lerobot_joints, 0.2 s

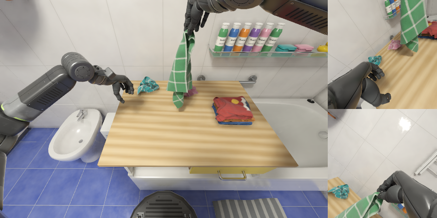R joints 122 37 -87 104 62 -68 63, 554 -81 1258, 47 11 -88, 86 19 48, 0, tips 14 40 126, 23 52 126, 4 52 126, -12 47 122, -27 49 110. L joints 71 50 -56 104 73 -71 28, 519 174 998, -6 -18 -98, -91 40 -1, 50, tips 15 -14 125, 21 -79 125, 4 -79 125, -12 -80 121, -28 -82 109. Torso joints 284. Base. Head 0 45. Camera 97 1 1373, 67 0 -74, 0 -100 0
{"right_j1.pos": 122.5, "right_j2.pos": 37.1, "right_j3.pos": -87.4, "right_j4.pos": 103.6, "right_j5.pos": 62.2, "right_j6.pos": -68.2, "right_j7.pos": 62.8, "right_grip.pos": 0, "right_thumb_x.pos": 14.2, "right_thumb_y.pos": 40.0, "right_thumb_z.pos": 126.1, "right_index_x.pos": 23.0, "right_index_y.pos": 51.8, "right_index_z.pos": 126.2, "right_middle_x.pos": 3.5, "right_middle_y.pos": 51.6, "right_middle_z.pos": 126.5, "right_ring_x.pos": -12.3, "right_ring_y.pos": 46.7, "right_ring_z.pos": 121.8, "right_little_x.pos": -27.2, "right_little_y.pos": 48.8, "right_little_z.pos": 109.6, "left_j1.pos": 70.6, "left_j2.pos": 50.1, "left_j3.pos": -55.8, "left_j4.pos": 104.1, "left_j5.pos": 73.0, "left_j6.pos": -70.7, "left_j7.pos": 27.8, "left_grip.pos": 52, "left_thumb_x.pos": 15.0, "left_thumb_y.pos": -14.2, "left_thumb_z.pos": 124.6, "left_index_x.pos": 21.2, "left_index_y.pos": -79.4, "left_index_z.pos": 125.2, "left_middle_x.pos": 4.1, "left_middle_y.pos": -79.2, "left_middle_z.pos": 125.4, "left_ring_x.pos": -12.5, "left_ring_y.pos": -79.6, "left_ring_z.pos": 121.3, "left_little_x.pos": -27.7, "left_little_y.pos": -81.5, "left_little_z.pos": 109.2, "t1.pos": 284.0, "forward.pos": 0.0, "left.pos": 0.0, "turn_left.pos": 0.0, "pan.pos": 0.1, "tilt.pos": 44.9}

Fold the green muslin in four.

{"right_j1.pos": 123.0, "right_j2.pos": 33.7, "right_j3.pos": -88.6, "right_j4.pos": 101.5, "right_j5.pos": 60.2, "right_j6.pos": -72.7, "right_j7.pos": 66.8, "right_grip.pos": 0, "right_thumb_x.pos": 16.4, "right_thumb_y.pos": 58.5, "right_thumb_z.pos": 120.1, "right_index_x.pos": 20.4, "right_index_y.pos": 40.1, "right_index_z.pos": 122.1, "right_middle_x.pos": 4.2, "right_middle_y.pos": 46.1, "right_middle_z.pos": 123.9, "right_ring_x.pos": -12.1, "right_ring_y.pos": 47.2, "right_ring_z.pos": 121.8, "right_little_x.pos": -27.1, "right_little_y.pos": 48.8, "right_little_z.pos": 109.6, "left_j1.pos": 70.9, "left_j2.pos": 49.1, "left_j3.pos": -55.7, "left_j4.pos": 106.4, "left_j5.pos": 69.5, "left_j6.pos": -72.5, "left_j7.pos": 38.8, "left_grip.pos": 52, "left_thumb_x.pos": 15.0, "left_thumb_y.pos": -14.0, "left_thumb_z.pos": 124.6, "left_index_x.pos": 21.2, "left_index_y.pos": -78.9, "left_index_z.pos": 125.1, "left_middle_x.pos": 4.2, "left_middle_y.pos": -79.3, "left_middle_z.pos": 125.3, "left_ring_x.pos": -12.4, "left_ring_y.pos": -79.7, "left_ring_z.pos": 121.3, "left_little_x.pos": -27.6, "left_little_y.pos": -81.7, "left_little_z.pos": 109.2, "t1.pos": 284.0, "forward.pos": 0.0, "left.pos": 0.0, "turn_left.pos": 0.0, "pan.pos": 0.1, "tilt.pos": 44.9}
